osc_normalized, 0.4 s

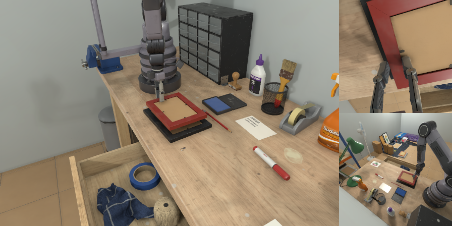R 227 -95 950, 0 0 -100, 100 4 0, 21. Camera 1005 -395 1392, -78 34 -53, 43 90 -5

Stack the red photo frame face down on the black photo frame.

[-0.002, 0.001, -0.031, 0.000, 0.000, 0.000, 0.75]
